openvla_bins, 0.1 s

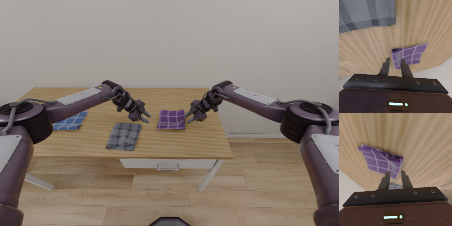R 108 34 762, -53 50 68, 20 86 -48, 31. L -129 34 760, 52 50 69, 19 -85 48, 29. Base. Head 0 45. Camera 1482, 0 -70 -71

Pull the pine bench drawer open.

128 128 128 128 128 128 72 128 128 128 128 128 128 67 127 125 128 128 128
